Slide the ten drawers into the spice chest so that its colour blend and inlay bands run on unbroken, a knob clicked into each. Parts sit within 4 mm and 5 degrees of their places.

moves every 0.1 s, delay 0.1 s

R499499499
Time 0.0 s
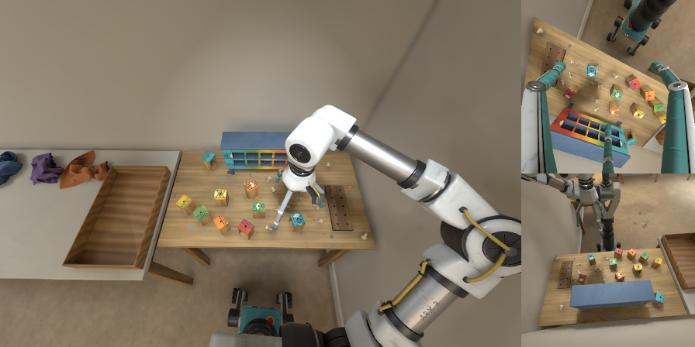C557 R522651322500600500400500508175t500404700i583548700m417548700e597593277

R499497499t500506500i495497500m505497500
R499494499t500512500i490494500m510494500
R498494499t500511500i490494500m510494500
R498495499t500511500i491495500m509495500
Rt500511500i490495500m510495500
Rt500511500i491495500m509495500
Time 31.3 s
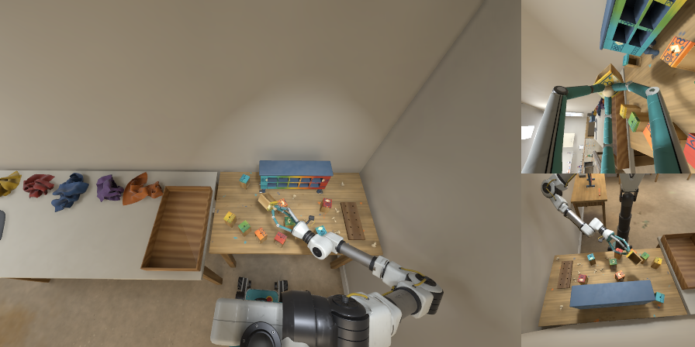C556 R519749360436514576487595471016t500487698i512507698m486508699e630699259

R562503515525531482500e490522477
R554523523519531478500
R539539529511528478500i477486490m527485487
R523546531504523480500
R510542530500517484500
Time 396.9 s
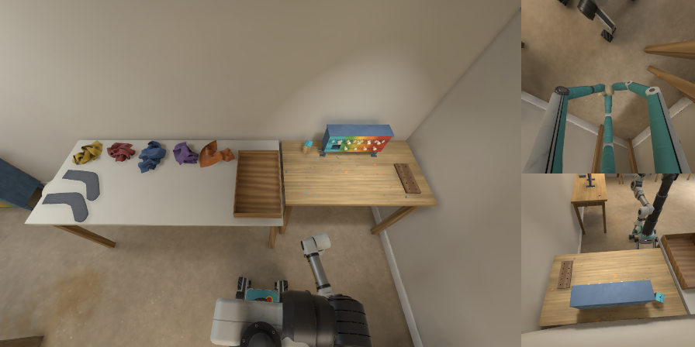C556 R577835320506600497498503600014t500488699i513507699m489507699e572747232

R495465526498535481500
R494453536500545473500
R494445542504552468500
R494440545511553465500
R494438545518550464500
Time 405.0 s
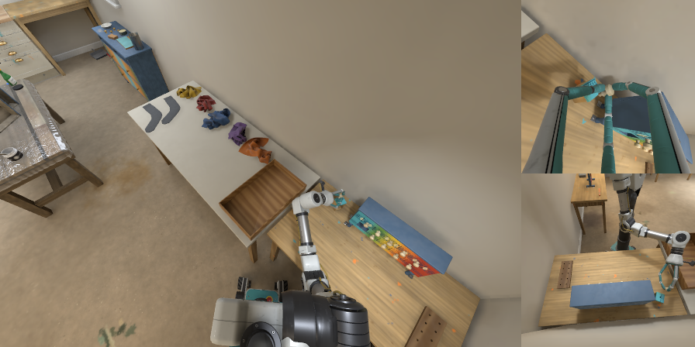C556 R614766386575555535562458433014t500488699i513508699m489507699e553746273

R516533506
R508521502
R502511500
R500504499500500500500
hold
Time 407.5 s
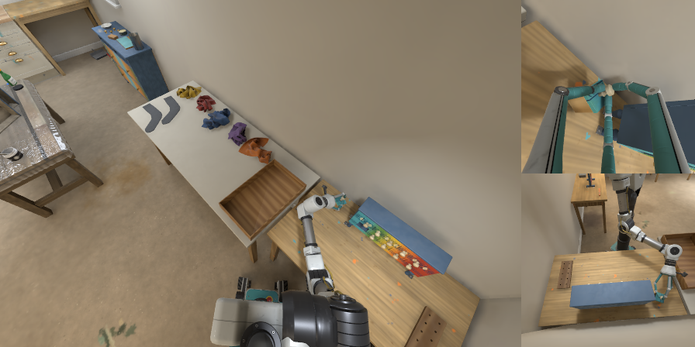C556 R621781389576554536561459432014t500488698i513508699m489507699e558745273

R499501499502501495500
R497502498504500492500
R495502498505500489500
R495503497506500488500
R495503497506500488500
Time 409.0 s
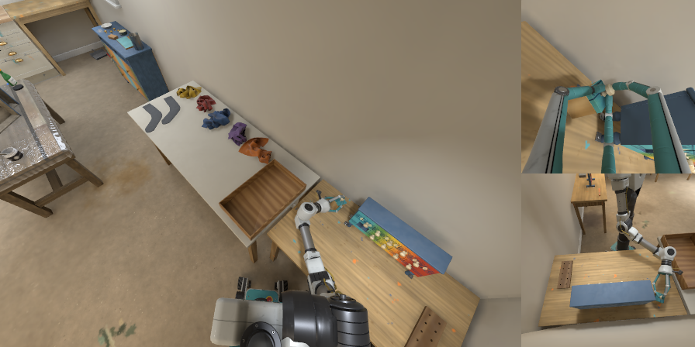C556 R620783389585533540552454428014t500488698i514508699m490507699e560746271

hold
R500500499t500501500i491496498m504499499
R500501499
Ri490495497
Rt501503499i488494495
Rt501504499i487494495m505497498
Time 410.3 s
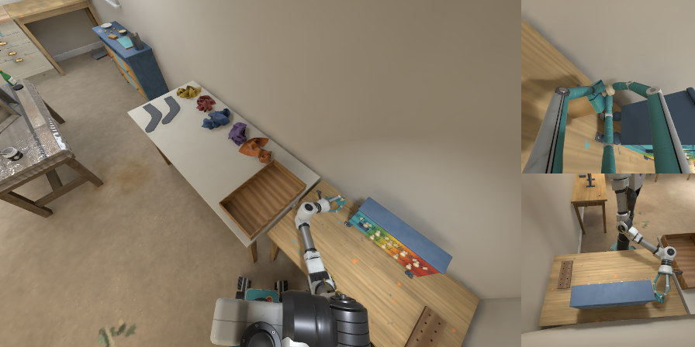C556 R620783389585533540552454428014t500488699i514508699m490507699e560746271

R500491499499500502500t501503498i489495496m505498498
R499490499497500506500i488495496
R499490499495500510500t501503499i488494496
R500490500494500513500i488494496m506498498
R500491500494500513500
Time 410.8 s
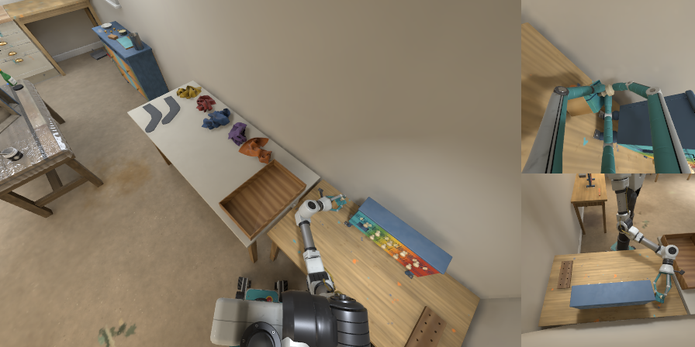C556 R620781389582542539555456429014t500488698i513508699m489506698e558746271

R500492500495500511500t501504499
R499495499496500507500m507499498
Rt501505499
R499498499
hold
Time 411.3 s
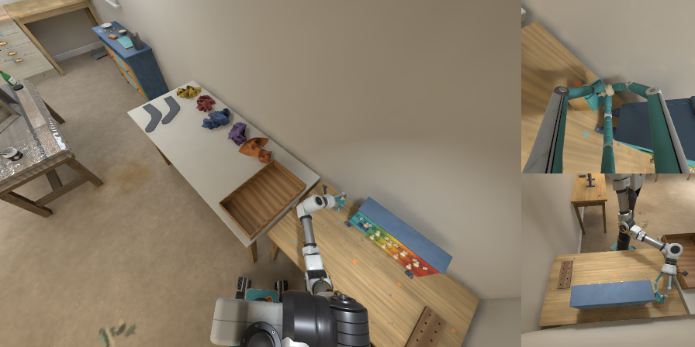C556 R620779388576554535561458432014t500488699i513508699m489506699e556746273

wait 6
R498498499
hold
Rt501504498i489493496m508499498
hold
hold
hold
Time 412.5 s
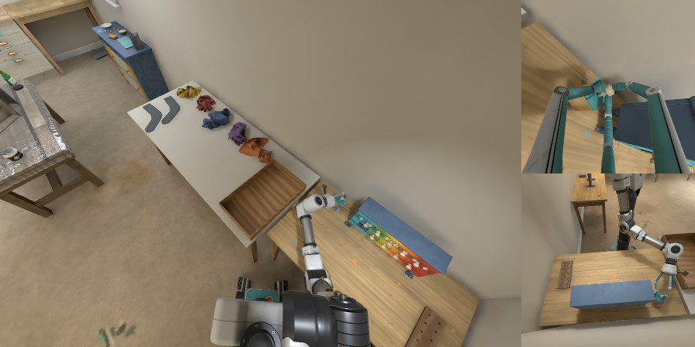C556 R620779389577554535561458432014t500488698i513508699m490507699e556745273

hold
R500500499
R501501500501499499500
R501502500501499498500
R501503500
R501503500
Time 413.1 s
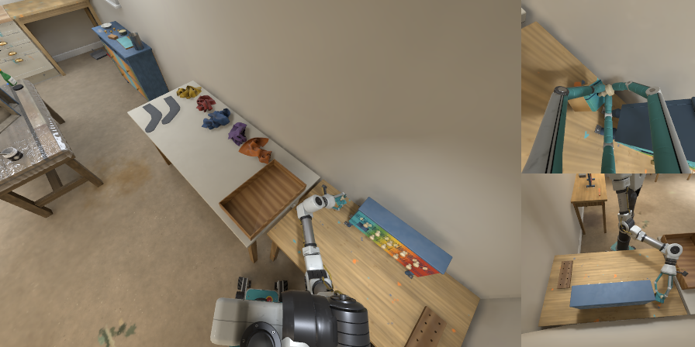C556 R620780389577553536561458432014t500488698i513507699m490507699e556746273

R502503500500500499500
R502502500
R502501500
R501501500
R501501500
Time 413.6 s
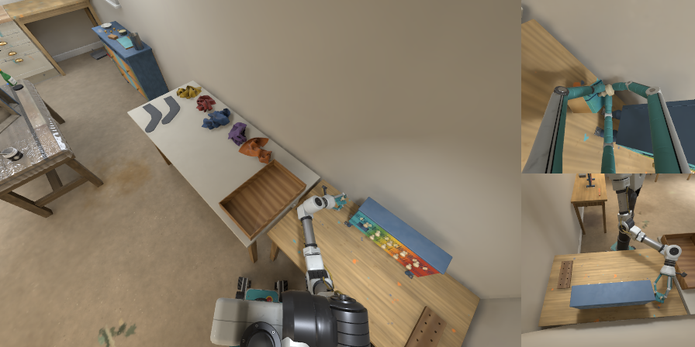C556 R622782389577552536560458432014t500488698i513507699m490507699e557745273

R500501499502500497500
R498501499503500493500
R496502498505500490500
R495502497505500489500
R495503497506500488500
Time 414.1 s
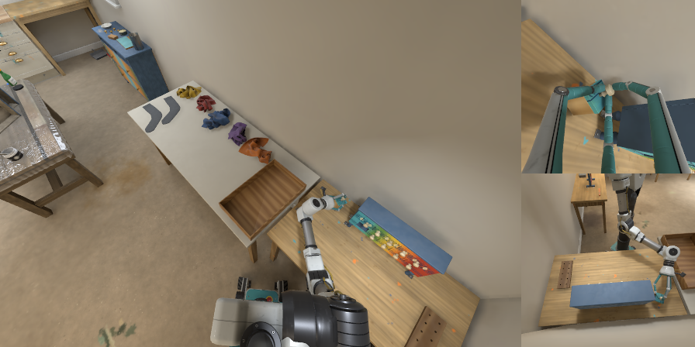C556 R622782389581546538557456431014t500488698i514507699m490507699e558746272

R496503497506500488500
R496504498
R497503499502500496500
R498502499t501503499i489495496m505498498
R499498499i487494496m506497498
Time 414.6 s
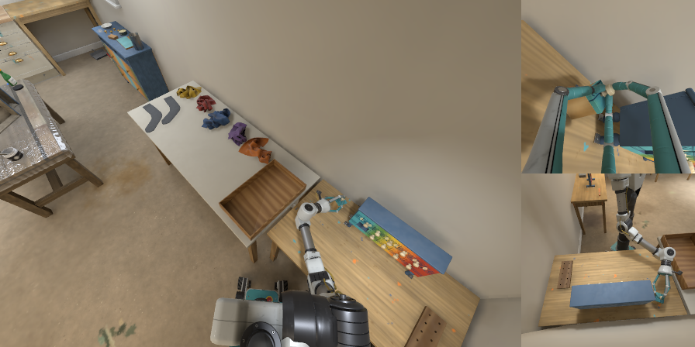C556 R621783389586531540551453428014t500488698i514507699m491508698e559746271

hold
Rt501504499i487494495
Rt501504499
Rt501504499
Rt501504499
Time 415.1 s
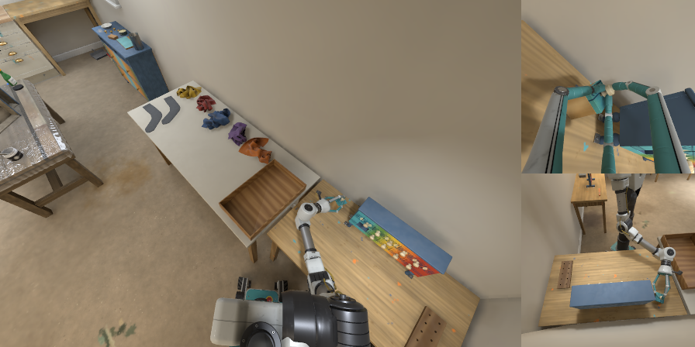C556 R621783389586531540551453428014t500488698i514507699m490507698e559746271

Rt500502500i491497497m503500499
R499500499
R499501499i490496497
Ri490494497m504499499
Ri489494496m505498498
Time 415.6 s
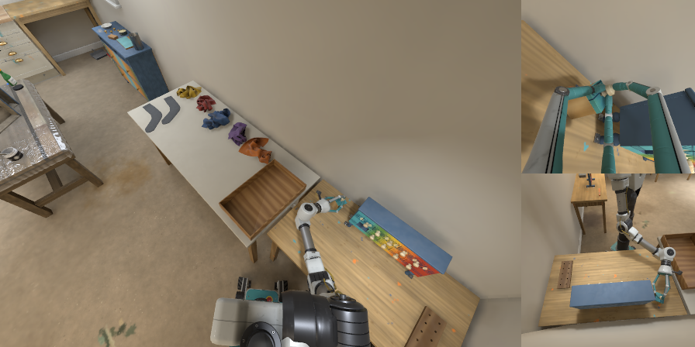C556 R621783389586531540551453428014t500488699i514508699m490507699e559746271

Rt501503499i488494496m506497498
Rt501504499m507497498
hold
Rt501504499m506497498
Rt501504499
R500498499t501504499
R500496499i487494495
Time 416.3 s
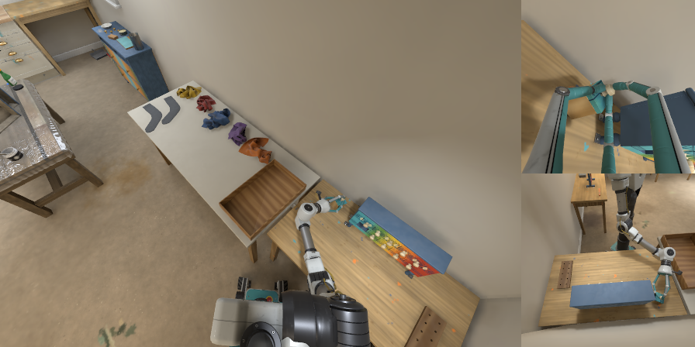C556 R621783389586531540551453428014t500489699i514508699m490507698e559746271

R500494499
R499492499499500502500t501503499i489495496m505498499
R499491500497500505500
R499490500496500509500t501503499i488494496
R500491500494500512500t501503499i488493496
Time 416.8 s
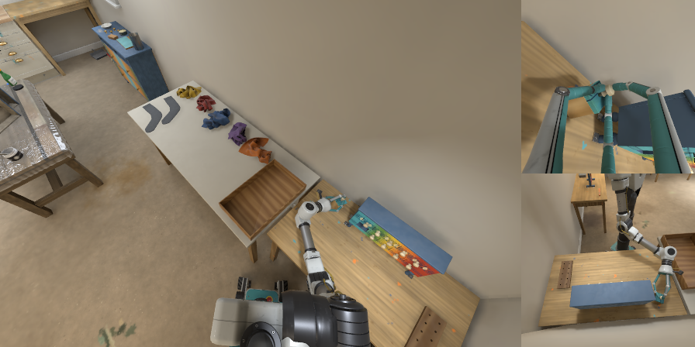C556 R621781389585535540553453429014t500488699i513508699m489507699e559746271

R500491500494500513500
R500493500495500511500i489494496m507499498
R499495499496500507500
R499497499498501504500t501504499
Rt501504498m508499497
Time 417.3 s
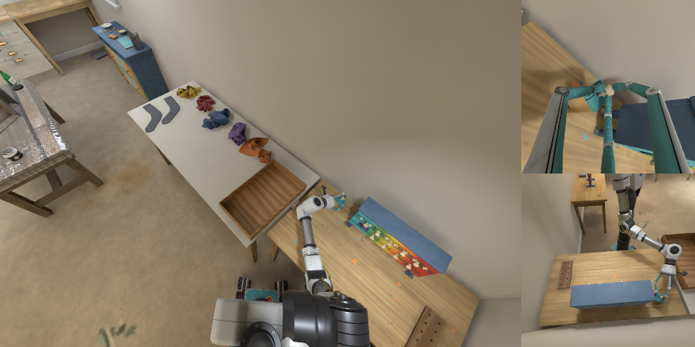C556 R621780389578551536560457432014t500488699i513508699m489506699e556746273

R499498499
hold
hold
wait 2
R500499499500499499500
R500500499
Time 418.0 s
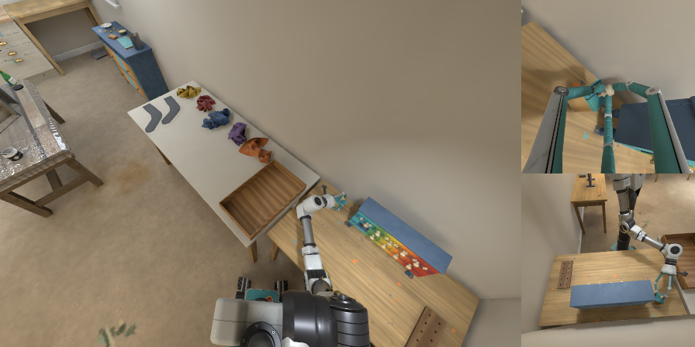C556 R621780389578552536559458432014t500488698i513508699m489506698e555745273

R501501498501499498500
R501502498501500497500
R502503499
R502502500
R502502500
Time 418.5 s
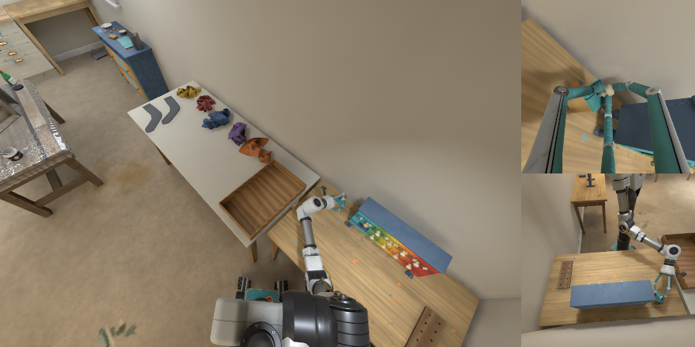C556 R622781389579549537559456432014t500488698i513508699m489506698e556746273

R501502500
R501501500i489493495m507499498
R502501500
R501501500501500498500
R499502499503500494500
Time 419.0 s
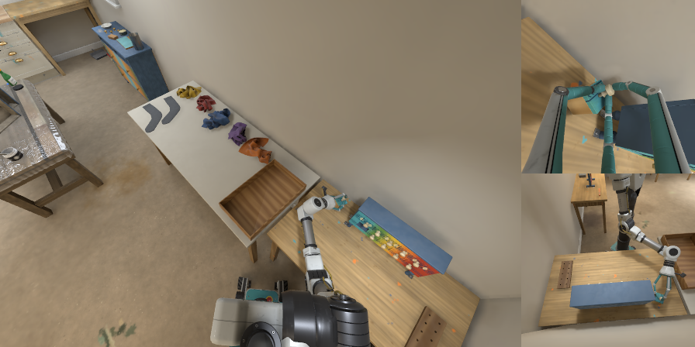C556 R623782389579549536558456432014t500488698i514507699m490507698e557745273

R496503498505500489500
R495504497507500486500
R495505497507499487500
R496505497504499491500
hold
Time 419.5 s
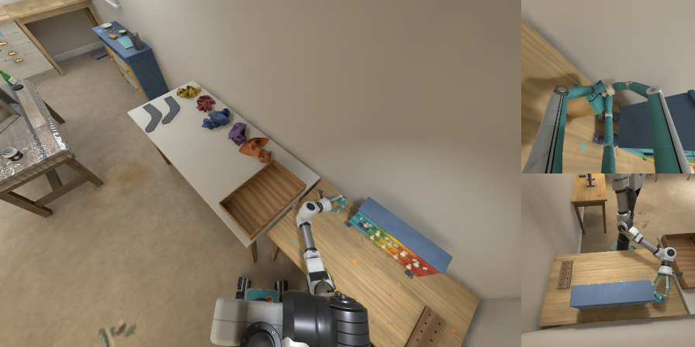C556 R622783389586533540551453428014t500488698i514507699m491507698e559746272

R499498499500500500500
hold
Ri487494496
R499499499500500500500
hold
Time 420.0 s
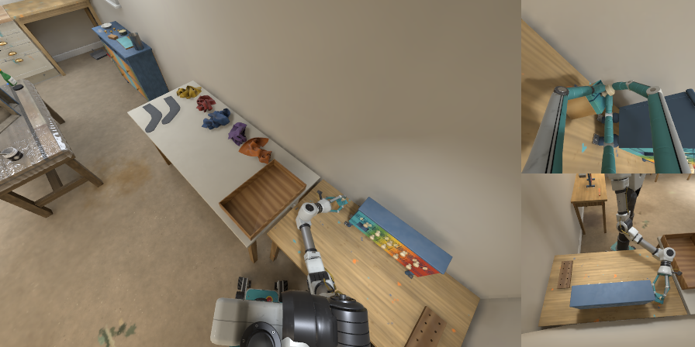C556 R622783389586532540551453428014t500488698i514507699m491507698e559746271

hold
R499497499t501503500i489496497m504498499
R499495499t501502500i490496497m503499499
R499493499500500501500
R499491499499500503500i489495496
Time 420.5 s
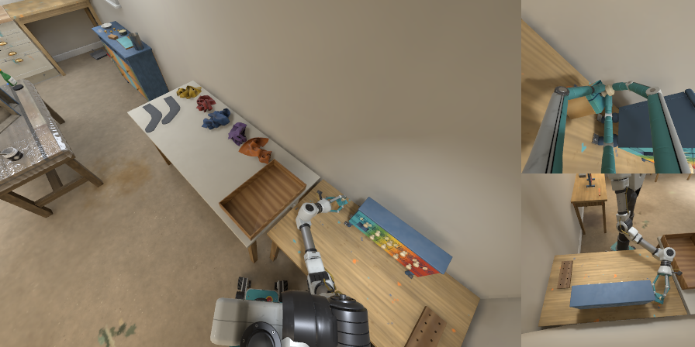C556 R622782389586532540551452428014t500488699i514508699m489507699e559746271

R499490499497501507500
R499490499495501511500
R499491500494501512500i489494496
R499493500495501510500m506499498
R499495500497500506500
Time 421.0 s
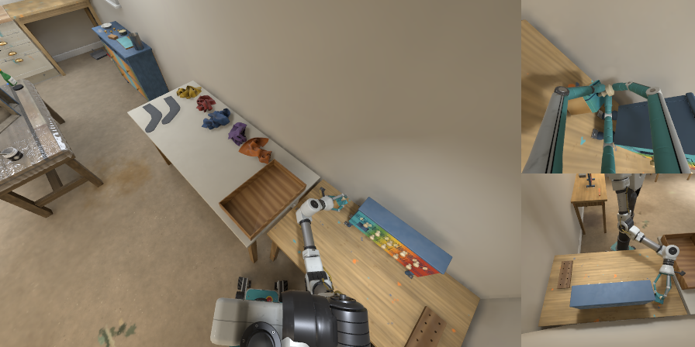C556 R622780389582544537556455430014t500488699i513508699m489507699e556746272

R499497499499500503500
Rt501503499
Ri489494496
hold
Rt501504499
hold
Ri489493496m507499498
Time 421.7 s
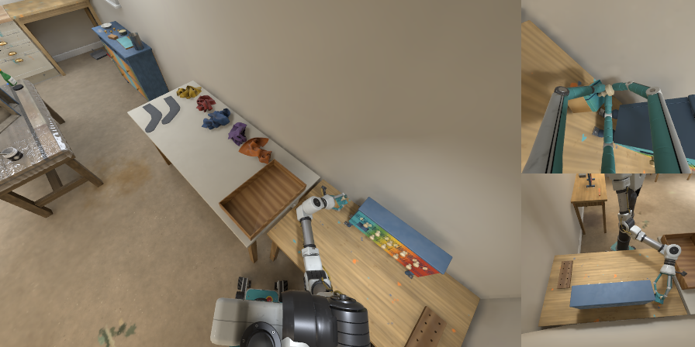C556 R621780389580548536558456431014t500488699i513508699m489507698e555746273

Rt501504499
hold
hold
R499496499
R499493498499499500500
R497488496495494501500
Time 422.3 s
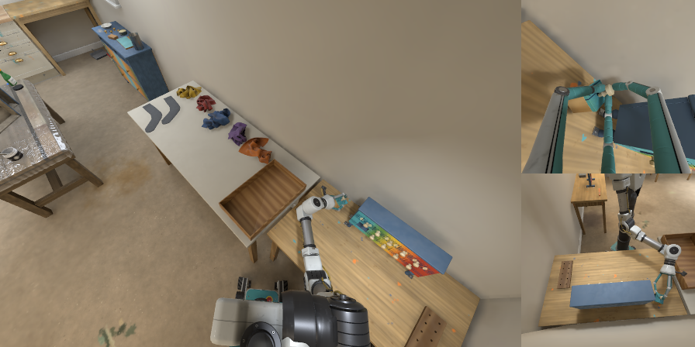C556 R621780389580548536558456431014t500488699i513507699m489507698e555746273

R494483492490488502500
R491479487484479503500
R489477483478471503500e522504473
R486478480474462502500e537502470
R483482479472456500500e549497470
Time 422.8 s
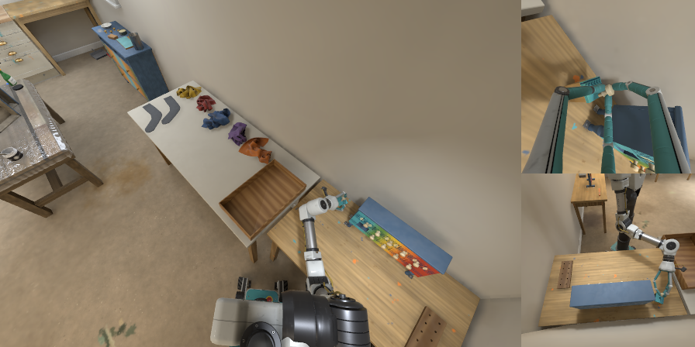C556 R619774385569558543572449453014t500488699i513507699m489507698e558748266

R481488479471452497500e557492472
R480493480470450494500e562486479
R480500481469450492500e563480487
R479506482469451490500e560476495
R479513483468452490500
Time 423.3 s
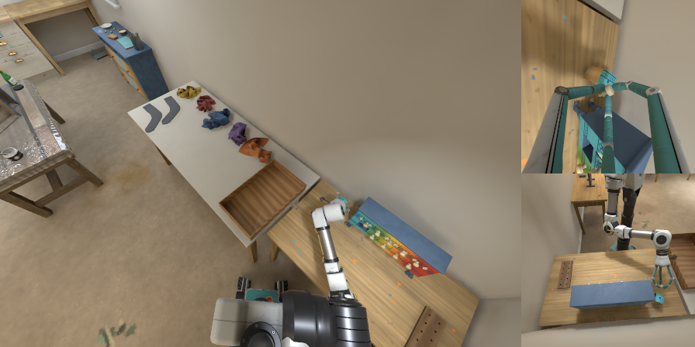C556 R609771378539576551574441532014t500488699i513507699m490507698e581744255

R479520484467453489500
R479527484465455490500
R479533485464457492500
R479538487464459495500
R480540488465463497500
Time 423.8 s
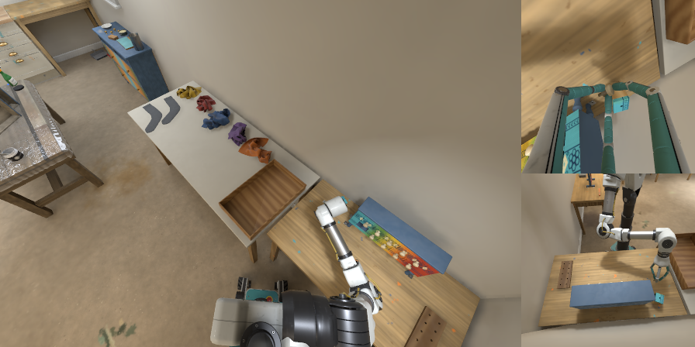C556 R599782370523593529521466592014t500488699i513507699m490507698e599733261

R483538490470469500500
R486532492477476501500
R491523494485485502500
R494514496492492502500
hold
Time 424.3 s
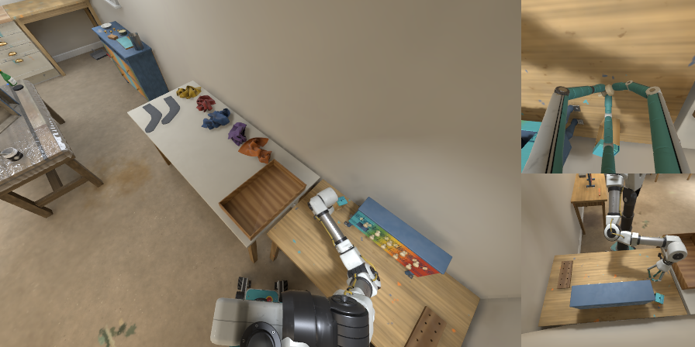C557 R592798363518598498478506597014t500488699i513507699m490507698e598729276

R498502499499499500500
hold
hold
hold
hold
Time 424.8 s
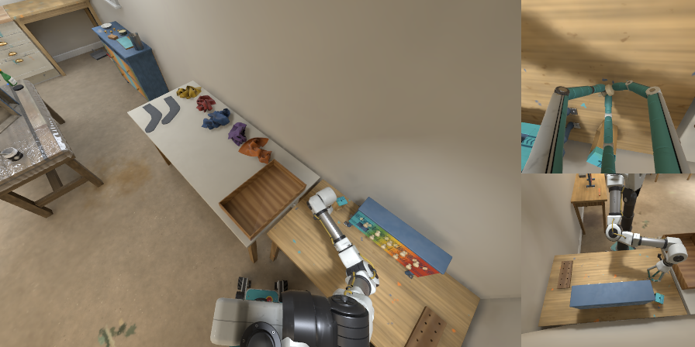C556 R591800363518598495475509596014t500488699i513507699m490507698e597729277

hold
R499501499
R499504499
R499509499
R499512499i488494496
R499512499
R499509499
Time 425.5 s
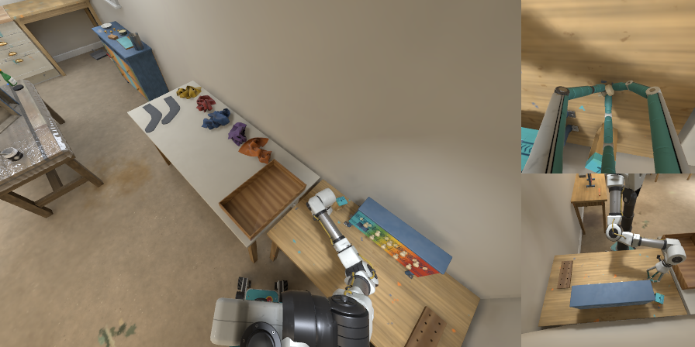C556 R592803363518598495475509596014t500488699i513508699m489507698e597729277

R499506499
R499503499501500501500
hold
hold
hold
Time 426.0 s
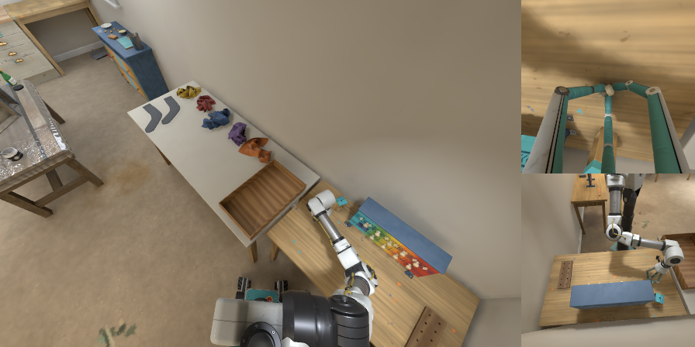C556 R591806363517598496475509597014t500488699i513508699m489507698e596730276

Rt500502499i494497498m503499499
Rt500501500i500500501m500500501
Rt500499500i501500500m499501500
Rt500498500i501501500m499501500
Rt500497500i502501499m498501499
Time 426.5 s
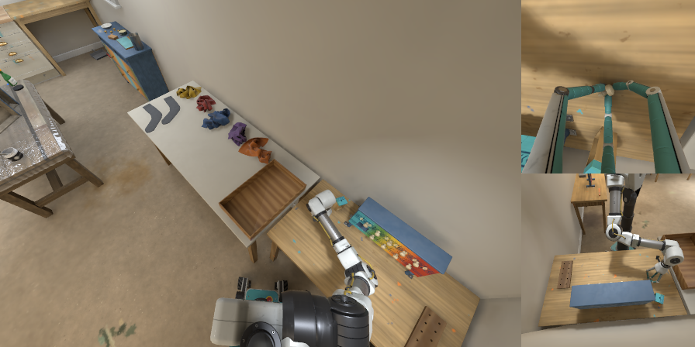C556 R591806363517598496475508597016t500487699i515508699m488507699e596730276

Rt500497500m498502500
Rt500492500i506504500m493504500
Ri505503501m493504501
Rt500495501
hold
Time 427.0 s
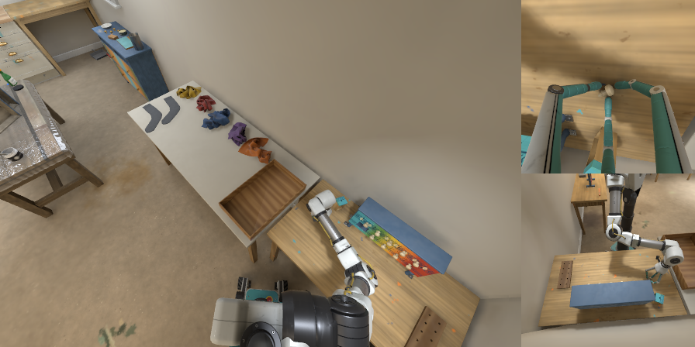C556 R591806363517598496475509597031t500478699i519511699m481511699e596730276

R499498500t500499500i503501501
R498495500i503502501
R497491500500500498500i503502501
R495485500502500496500
R492479499504500493500i499500500
R489474499506500489500i499499500
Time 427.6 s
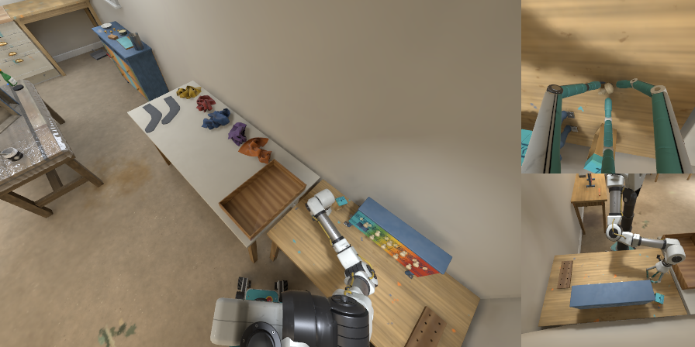C557 R591803363519598497476508597035t500477699i522513700m480512699e596730276

R487474499507500485500
R486477500508500484500
R488483500508500485500
R491488499506500489500
R494492499504500493500
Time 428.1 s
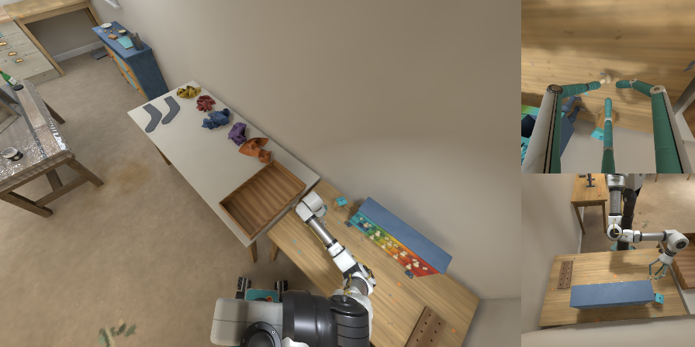C556 R587793364539592507476502597034t500477699i521512700m480512699e595731275

hold
hold
hold
R499499499
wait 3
R500503498t500501500i497499499m501499500
R501509497500499499500t500505499i492496498m507496498
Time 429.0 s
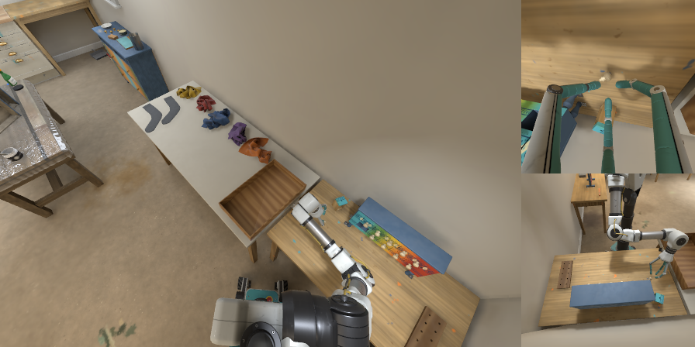C556 R587792364543590509477501597034t500477699i521512700m480512699e594732275

R504518495t500501500i498499500m501499500
R505524494500498500500t500504499i495497499m505497499
R507526495500498500500t500499501i503501501m497501501
R507524498
R507518499
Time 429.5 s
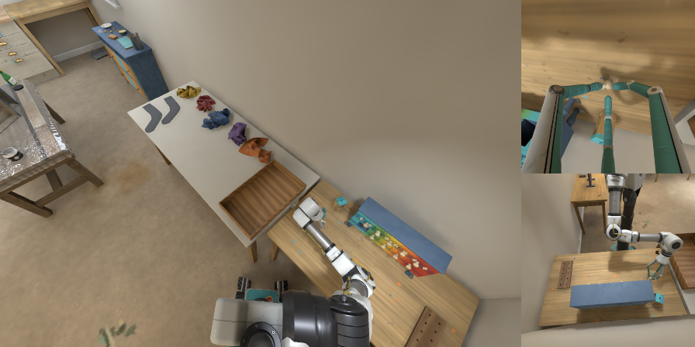C556 R589801363543590510475502597026t500480699i516509699m483510699e594733273

R505511500
R502505500
hold
Ri501501501
Ri502501501
R500500499i502502501
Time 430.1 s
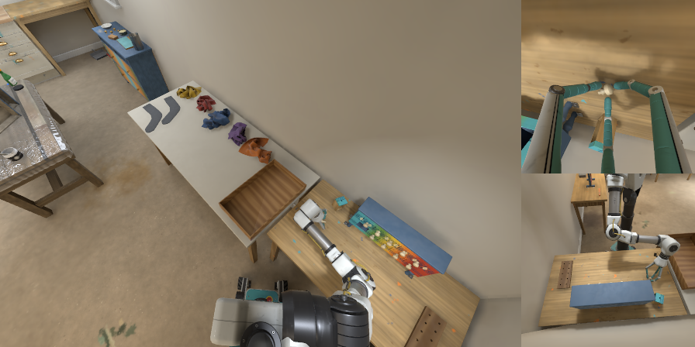C556 R591805363543590510474501597028t500479700i517510699m481510699e594733272

Ri503502501
Rt500506500i497498501m504498500
Rt500512500i492495501m509495500
Ri492495501m510495501
Rt500503499i496498499m504498499
Rt500506496i492495495m509495495
Ri490494495m510495495
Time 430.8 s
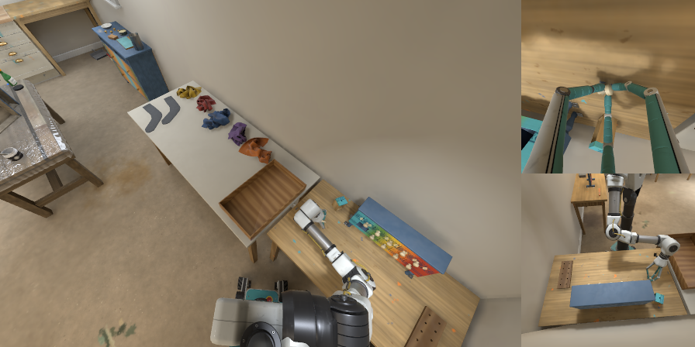C556 R591805363543590510474501597016t500487700i512508700m486508700e594733272

hold
Ri490493496m507498498
Rt500502500i493495498m504500499
hold
Ri493495497
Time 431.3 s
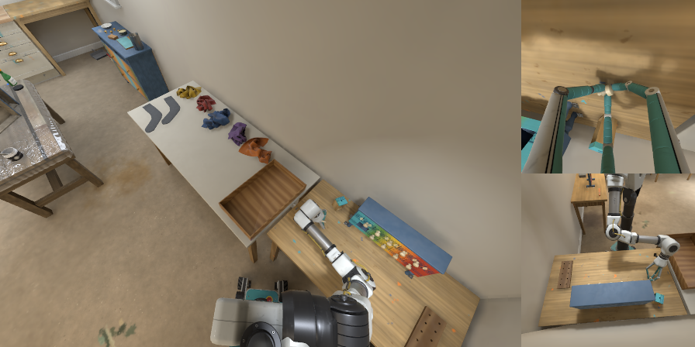C556 R591805363543590510474502597015t500487699i512507699m488506699e594733272

Rm505500499
hold
R498496499
R496493498
R494488498501502499500
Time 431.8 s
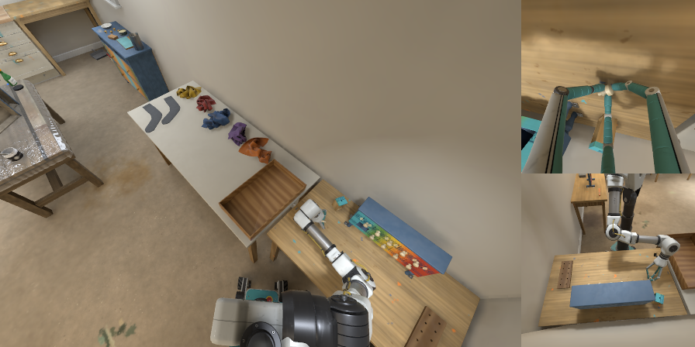C556 R591805363543590510474502597015t500487699i513507699m488507699e594733272

R492484497503504499500
R490483497508510498500
R489484496513517496500e492507494
R491487496521527495500
R494490498529534494500
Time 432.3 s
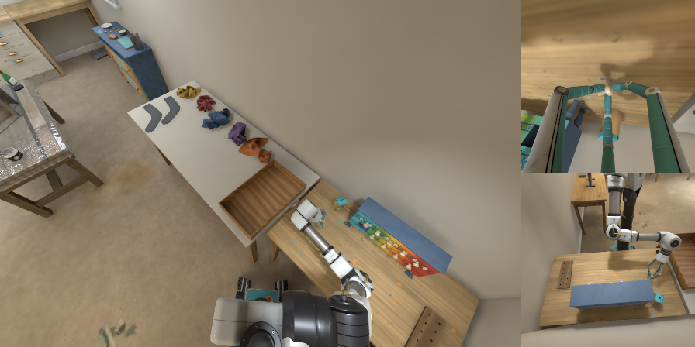C556 R588799362547587513488492599015t500487699i513507699m488507699e592734271

R501486501535538494500
R507479506540539495500t500504499i491495497m506499498
R516467513543539496500t500505498i490495496m507498497
R523459518545538498500t500506498i489494496m508498497e487507495
R530455523546536500500e491503500
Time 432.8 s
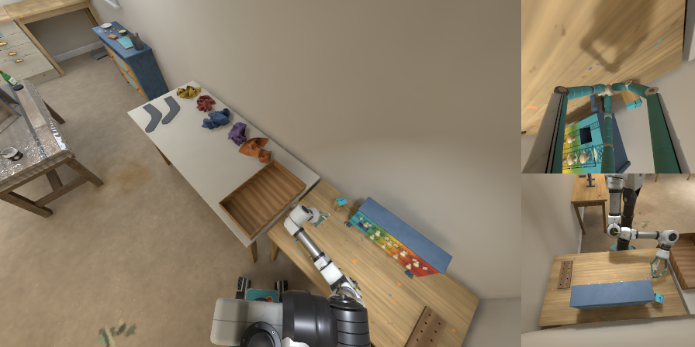C556 R592789366564572526537441572014t500488698i513507699m488507698e583741265

R533457526546533502500t500505499e492502503
R535464527546532506500e491502505
R536473528545531509500e489502508
R536483528544531513500e488501512
R536493528542530515500e487500514
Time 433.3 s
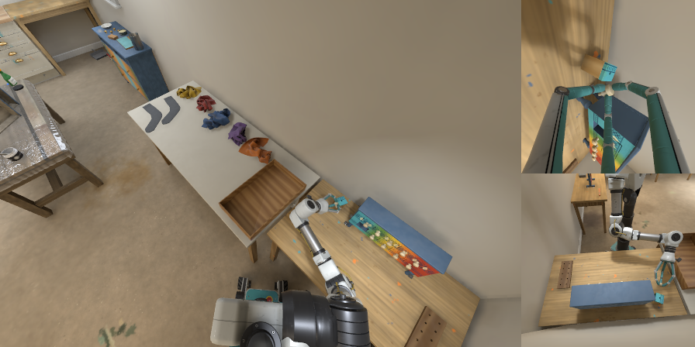C556 R608773378575557534562421496014t500488699i513507699m488507698e578743267

R531502525537526515500
R526509520531521513500
R518514514522515510500
R512514509514510506500t500502499i493495497m504500499
R505511504508505503500
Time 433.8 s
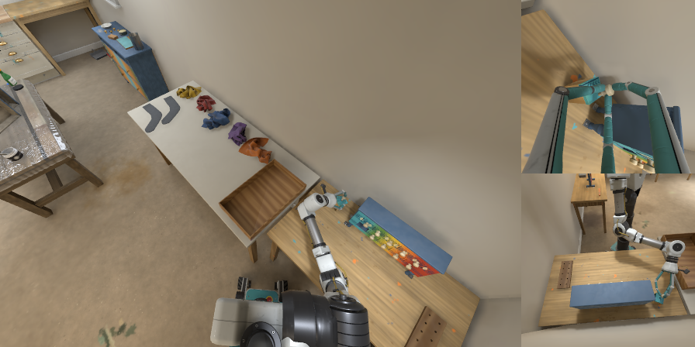C556 R620776388576555535564449443014t500488699i513507699m488507698e572743272

R502508501i491494496
hold
R499501499500500500500
hold
hold
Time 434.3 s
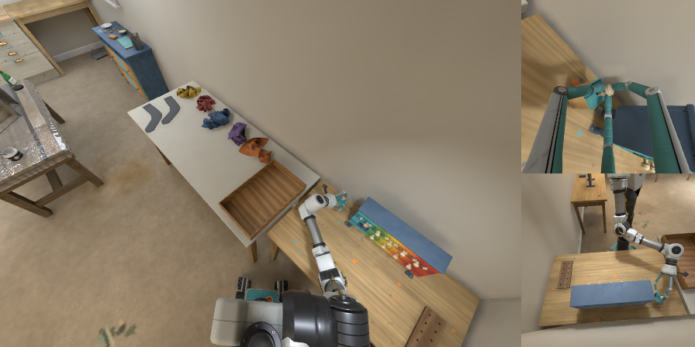C556 R621779389576555535563453438015t500487699i513507699m488507698e571743273

hold
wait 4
R499499498501501501500
R500500498502502502500
R500501499503503503500
R500501499504503503500
